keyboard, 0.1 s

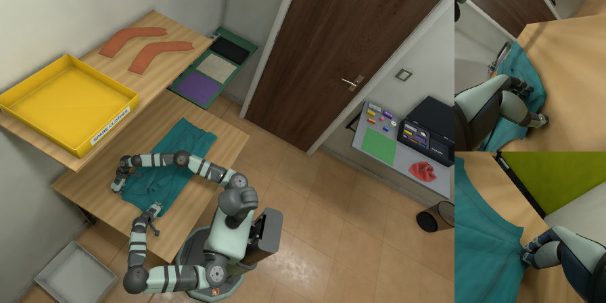R -309 1414 562, 1 100 0, -51 1 -86, 0, tips 11 33 104, 18 40 105, 2 41 107, -11 39 102. L -99 1412 448, 4 99 12, -39 13 -91, 53, tips 13 -6 105, 18 -71 106, 3 -71 105, -11 -72 102. Base. Camera 1429, 17 83 53, 98 -20 0

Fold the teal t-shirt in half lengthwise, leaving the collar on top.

L> r1 x2 thumb 0 -1 0
